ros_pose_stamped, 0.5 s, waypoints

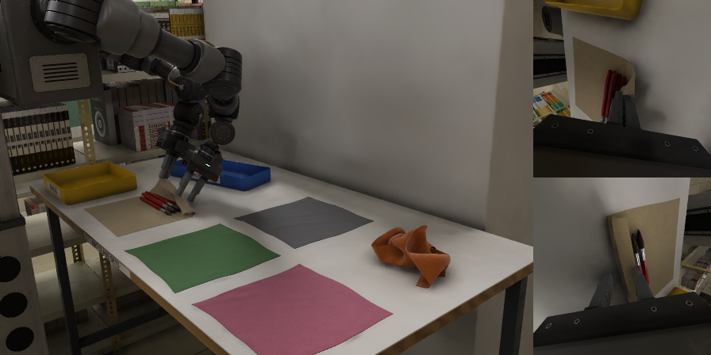R 387 -24 35, -58 12 -81, -81 1 58, 33. L 389 108 66, -55 -11 -83, 84 -1 -55, 2. Base. Camera -282 -1322 514, 57 77 -29, 80 -60 -4
right_pose: {position: {x: 0.3873, y: -0.0244, z: 0.0351}, orientation: {x: 0.656, y: -0.687, z: -0.257, w: 0.177}}
right_gripper: {position: 0.0334}
left_pose: {position: {x: 0.3895, y: 0.1084, z: 0.0661}, orientation: {x: -0.668, y: -0.685, z: 0.238, w: 0.166}}
left_gripper: {position: 0.0019}
base: {forward: 0.0000, left: 0.0000, turn_left: 0.000}

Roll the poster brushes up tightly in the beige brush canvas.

right_pose: {position: {x: 0.3723, y: -0.0235, z: 0.0334}, orientation: {x: 0.656, y: -0.686, z: -0.259, w: 0.180}}
left_pose: {position: {x: 0.3894, y: 0.1085, z: 0.0661}, orientation: {x: -0.667, y: -0.687, z: 0.242, w: 0.158}}
left_gripper: {position: 0.0029}
